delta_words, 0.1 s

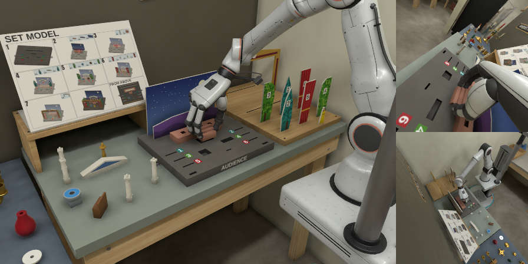R 36 564 1050, -6 99 9, -82 1 -58, 55, tips 21 27 177, 33 102 178, 9 103 178, -14 60 80, -31 59 72. Base. Camera 1436, 0 48 88, 100 -1 0

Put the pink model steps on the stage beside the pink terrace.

R left 2 down 1 close 15t501519496i499490498m499490497r500500500l501500500 B500500500
